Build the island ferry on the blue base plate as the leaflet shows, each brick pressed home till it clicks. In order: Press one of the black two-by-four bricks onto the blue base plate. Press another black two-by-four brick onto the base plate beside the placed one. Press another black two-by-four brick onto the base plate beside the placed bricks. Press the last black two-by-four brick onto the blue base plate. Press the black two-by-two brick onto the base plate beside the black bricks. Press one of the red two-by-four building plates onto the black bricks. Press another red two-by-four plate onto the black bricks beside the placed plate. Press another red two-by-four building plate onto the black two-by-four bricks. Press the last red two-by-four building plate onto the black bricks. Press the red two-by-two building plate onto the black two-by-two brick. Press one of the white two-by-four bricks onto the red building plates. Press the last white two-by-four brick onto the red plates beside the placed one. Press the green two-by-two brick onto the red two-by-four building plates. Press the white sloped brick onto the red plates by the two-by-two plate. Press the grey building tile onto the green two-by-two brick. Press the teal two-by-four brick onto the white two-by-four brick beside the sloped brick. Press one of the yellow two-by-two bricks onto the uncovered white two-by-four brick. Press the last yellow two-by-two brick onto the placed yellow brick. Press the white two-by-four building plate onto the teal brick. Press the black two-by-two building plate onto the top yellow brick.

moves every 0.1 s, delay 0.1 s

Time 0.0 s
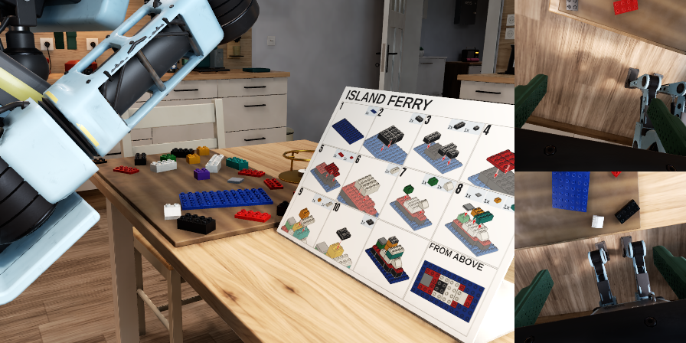C514 R462507480500600501556501417110e487484414 L382503562500600500557500418110e323474519

hold
R499497500e503505505 L499497500e497503507
R499489499e504504509 L499489499e494504516
R499480500e500492506 L499481500e494499519
R499476500e496481501 L499477500e497493517
R499476500e495477499 L500476500e499489513
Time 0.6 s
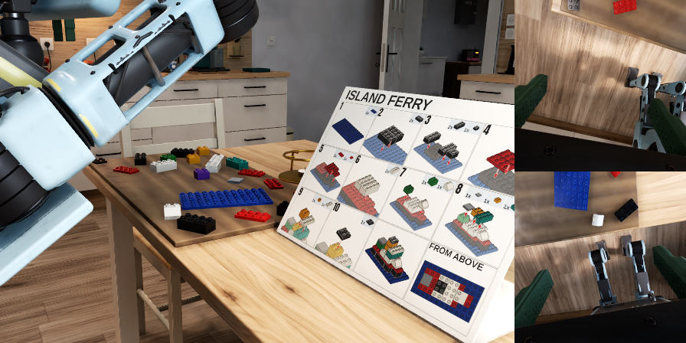C514 R462499480500600501556501417110e487481416 L381496562500600500557500418110e321473525

R501481500e496479498 L501480500e500489511
R502488501e498486498 L502487501e500493510
L502496501e501500508
hold
hold
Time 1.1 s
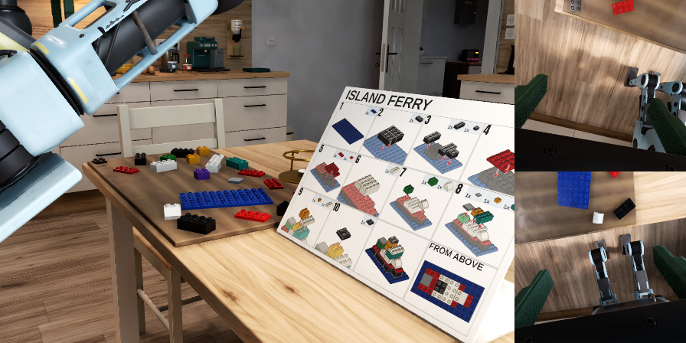C514 R462494480500600500556500417110e486475416 L382490562500600500557500418110e321470530

R500499500
hold
B501500498
B504503486
B510506468
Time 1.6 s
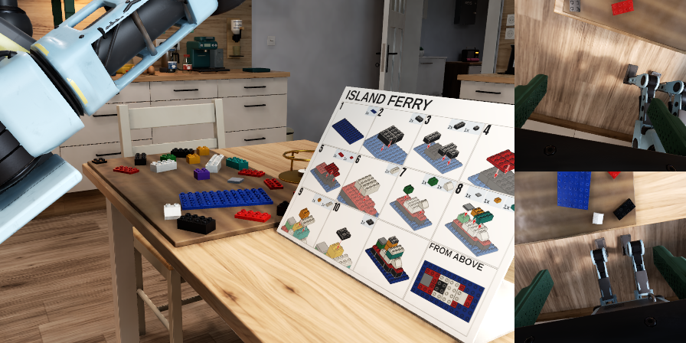C514 R463494479500600501555500416110e486475415 L384490562500600500556500417110e323470531

B516509452
B519510443
B519510443
B516508452
B511505468
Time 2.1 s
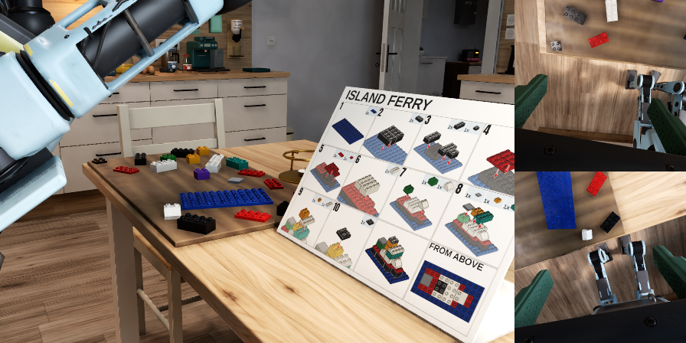C514 R480494471500600501538501408110e490475403 L418490568500600500539500408110e352470548

hold
hold
hold
hold
hold
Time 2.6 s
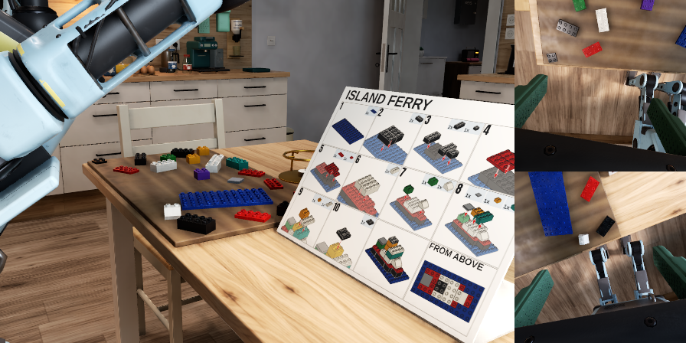C514 R481494469500600501536501407110e490475402 L421490567500600500537500407110e355470549

hold
hold
hold
hold
L500501501500500499500
L499503502500501498500
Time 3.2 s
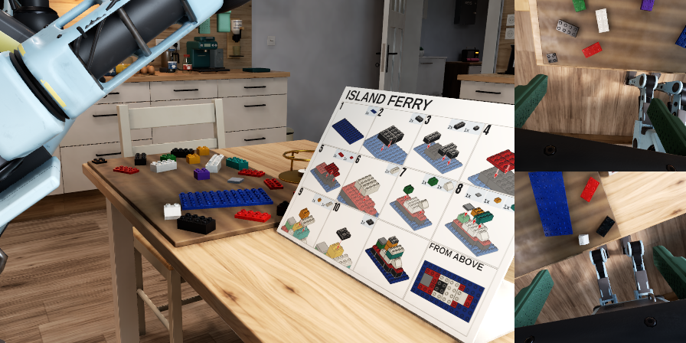C514 R482494470500600501536501407110e490475402 L421490568500600500537500407110e355470550

L498505504499502497500
L497506506499503496500e493509504
L497508507499504495500e491510504
L498509507498505494500e490514506
L499511507498506493500e489518508
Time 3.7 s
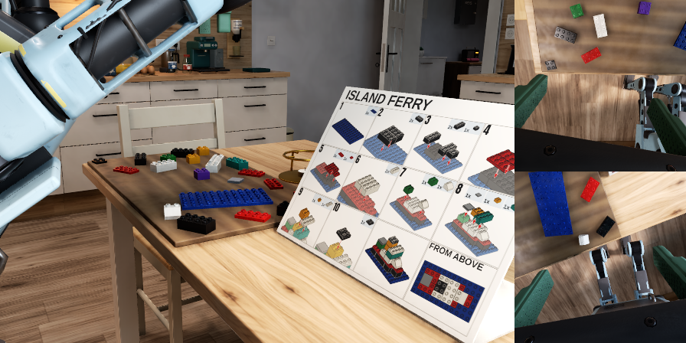C514 R482494470500600501536501407110e490475402 L420493570507600498532496405110e351476552

L500514508498507492500e489522509
L502516508498508491500e489525510
L504518507498509490500e490527511
L506519505499511490500e492529511
L509521503499512490500e495532512
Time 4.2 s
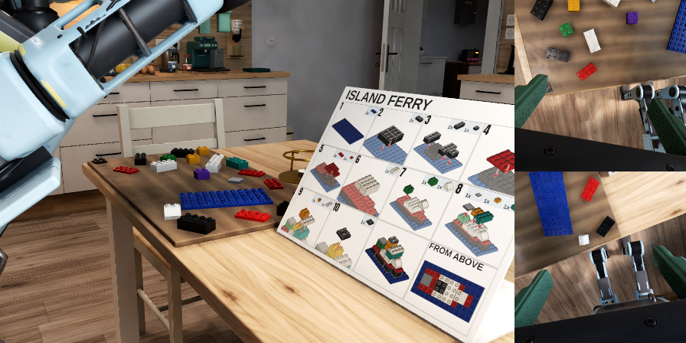C514 R482494470500600501536501407110e490475402 L421502574523597492516488402110e345490558

L512522500499514490500e498532512
L515524497499515491500e501530511
L517526495500517492500
L519527491500518493500
L520528487501520494500e513528511
